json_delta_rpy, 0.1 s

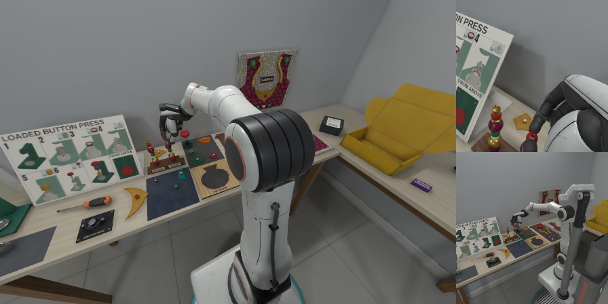R 659 118 157, -4 39 -92, 98 20 4, 3, tips 25 49 155, 25 82 157, 9 64 88, -14 61 79, -31 59 72. Base. Camera 16 118 595, 67 -34 -66, -45 -89 0

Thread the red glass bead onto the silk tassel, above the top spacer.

{"arm": {"position": {"x": 0.1, "y": 0.1, "z": -0.8}, "grip": 0.01, "thumb": {"thumb_x": -0.5, "thumb_y": -2.6, "thumb_z": 0.6}, "index": {"index_x": -0.5, "index_y": 2.5, "index_z": 1.0}}}
